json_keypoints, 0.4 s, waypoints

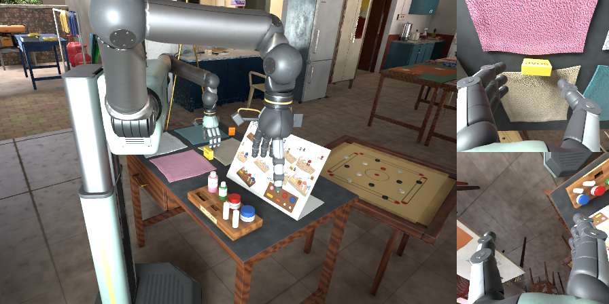R 410 -434 1220, 0 0 -100, 0 100 0, 126, tips 0 -75 145, 23 74 147, 0 74 147, -23 74 147. L 316 408 899, 1 0 -100, -41 91 0, 88, tips 0 53 145, 23 -52 146, 0 -52 147, -23 -52 147. Base. Camera 230 -1044 1565, 11 89 -45, 99 -11 4
{"right": {"points": [409.7, -433.7, 1340.3, 409.5, -506.6, 1220.2, 409.6, -360.5, 1220.4], "thumb": [0.0, -75.3, 145.1], "index": [23.0, 73.6, 146.7], "middle": [0.0, 73.6, 146.7], "ring": [-23.0, 73.6, 146.7]}, "left": {"points": [315.0, 407.6, 1019.1, 293.9, 456.6, 898.9, 338.1, 358.6, 899.3], "thumb": [0.0, 53.4, 145.3], "index": [23.0, -51.5, 146.4], "middle": [0.0, -51.8, 146.6], "ring": [-23.0, -51.9, 146.9]}, "base": [0.0, 0.0, 0.000]}

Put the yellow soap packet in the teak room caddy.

{"right": {"points": [410.1, -434.0, 1340.2, 409.7, -506.9, 1220.1, 409.8, -360.8, 1220.4]}, "left": {"points": [310.6, 416.5, 1014.3, 288.4, 465.3, 894.2, 334.6, 367.5, 894.5], "thumb": [0.0, 53.8, 145.2], "index": [23.0, -51.9, 146.3], "middle": [0.0, -52.2, 146.6], "ring": [-23.0, -52.3, 146.9]}, "base": [0.0, 0.1, 0.000]}
